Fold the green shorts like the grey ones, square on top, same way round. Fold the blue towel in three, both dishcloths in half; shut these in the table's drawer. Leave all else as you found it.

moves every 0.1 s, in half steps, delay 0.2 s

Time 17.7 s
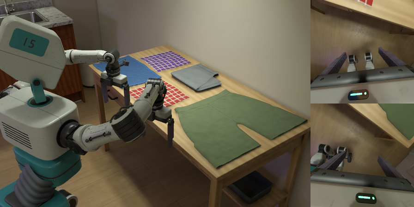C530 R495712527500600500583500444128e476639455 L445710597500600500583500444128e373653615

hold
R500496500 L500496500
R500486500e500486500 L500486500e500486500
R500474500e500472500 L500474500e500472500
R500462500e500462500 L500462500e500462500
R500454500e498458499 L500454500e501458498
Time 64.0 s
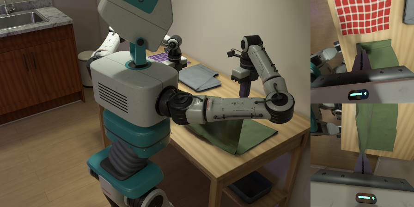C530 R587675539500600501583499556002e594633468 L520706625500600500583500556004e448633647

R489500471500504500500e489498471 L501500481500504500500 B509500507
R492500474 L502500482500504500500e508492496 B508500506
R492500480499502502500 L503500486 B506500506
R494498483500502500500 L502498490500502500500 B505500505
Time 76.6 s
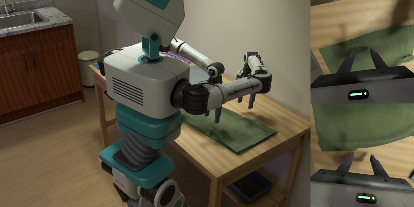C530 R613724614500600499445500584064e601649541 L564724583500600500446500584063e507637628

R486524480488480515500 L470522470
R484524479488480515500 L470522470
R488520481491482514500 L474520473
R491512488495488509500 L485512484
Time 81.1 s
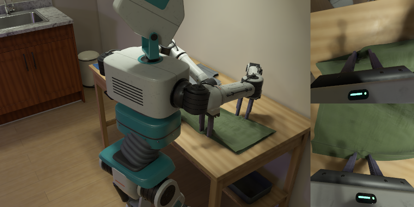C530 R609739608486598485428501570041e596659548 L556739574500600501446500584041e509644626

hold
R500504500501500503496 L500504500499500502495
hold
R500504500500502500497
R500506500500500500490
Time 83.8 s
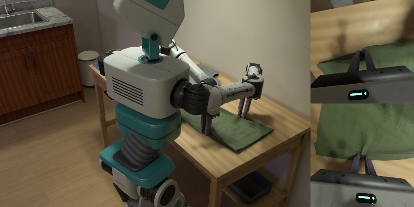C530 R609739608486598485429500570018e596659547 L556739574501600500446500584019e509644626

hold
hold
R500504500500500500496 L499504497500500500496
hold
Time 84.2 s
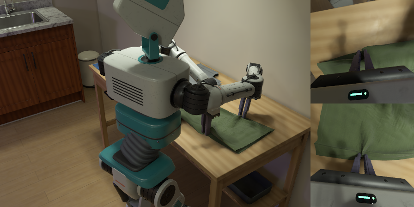C530 R609739608485598485429500570014e596659548 L556739575500600500446500584014e509644626

R500504500502500501497
hold
R500504500500500500500 L498504499499500502496
hold
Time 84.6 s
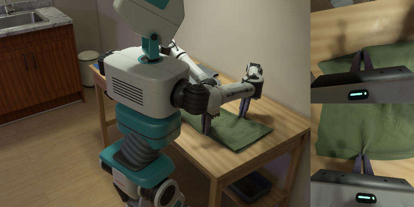C530 R609739608485598485429500570007e596659547 L556739574500600501446500584012e509644626

hold
hold
L498506499500502500495
L498506499500502500495
hold
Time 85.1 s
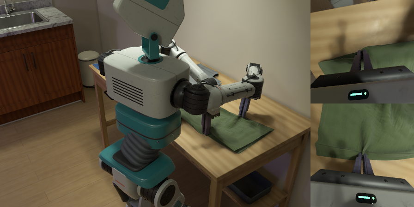C530 R609739608486598485429500570007e596659548 L556739574500600500446500584009e509644626

L498510499499500502500
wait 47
L496508499
hold
R500502500
hold
hold
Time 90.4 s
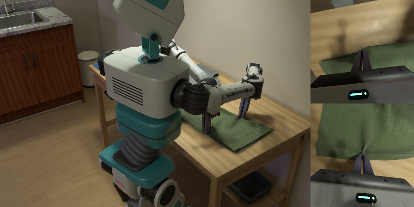C530 R609739608486598485429500570007e596659548 L556738574501600500446500584006e509643626

R500492500503502499500 L496498499
R500480500503504497500 L496486499
R500474500504506495500e516478485 L496480499
R498474499503506497500 L498476499499500502490
R501472498503506497500 L500474500
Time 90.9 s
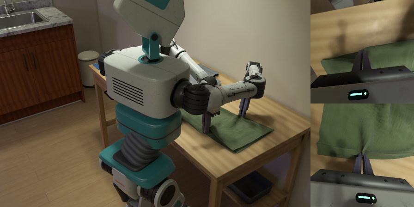C530 R609736608487598487430500572007e598658545 L556736574500600500446500584004e509643626

R500472500503506497500 L500472500500500500500
R500474500503506497500 L498472499
R500474500503506497500 L498474499
R500474500504506495500 L500474500
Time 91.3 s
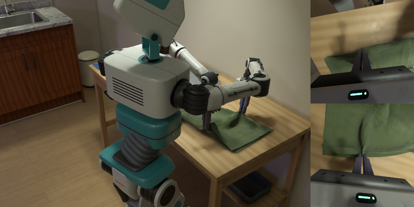C530 R608730608489599490434500575007e601654542 L556730574500600500446500584004e508640627

R500474500504506495500 L500474500
R500474500503506497500 L500474500
R500476500503506497500 L501476498
R500484500 L498486499
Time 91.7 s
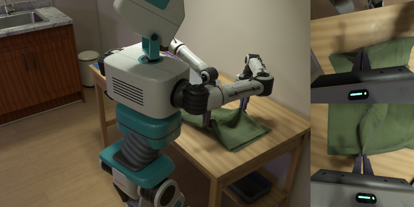C530 R608725608492599493437500578007e603651538 L556725574500600500446500584004e507637627

hold
L500500500
hold
hold
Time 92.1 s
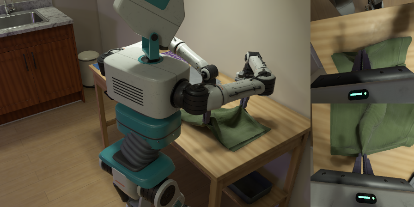C530 R608722608493600495439500579007e604649537 L556722574500600500446500584004e507635628

hold
R500482500501504498500 L496480499
R500462500501506496500 L495462496
R500452500504506495500 L493454495
R500456500504506495500e504470489 L493456495
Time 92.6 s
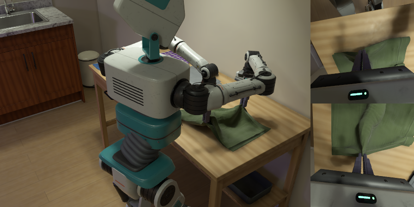C530 R608719608494600495440500580007e604649536 L556719574500600500446500584004e506634628

R502456501504506495500e503468491 L493456495
R502454501504506495500e503474492 L491456495
R500454500504506495500e503480492 L493454495
R500454500502506494500 L493454495
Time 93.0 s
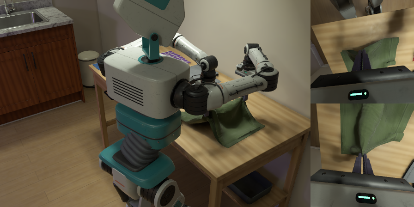C530 R608710608497600498444500583007e605643534 L554710573500600500446500584004e505629628

R502450501 L494452498
R501444503 L494446498
R501442503 L496442499
R501442503 L496442499
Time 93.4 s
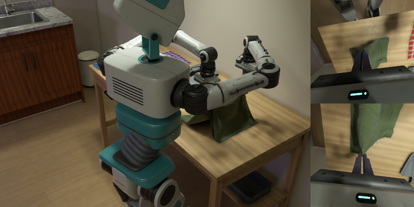C530 R608697608500600499446500584007e605637533 L553697573501600500446500584004e503622628

R501442503 L497444497
R501442503 L494444498
R501440503 L494442498
R501442503e489470507 L494442498
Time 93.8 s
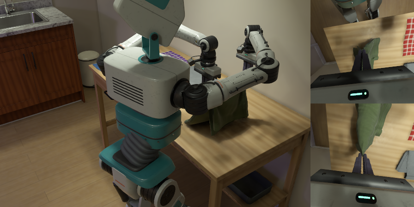C530 R608687608500600499446500584007e604633534 L553687573501600501446500584004e501618627

R500444500503504499500e490466503 L490446505499506502500
R501446498501510498500 L484448513499510502500
R499446496500512500500 L482448519499512502500
R497450497500512500500 L480450520499512502500
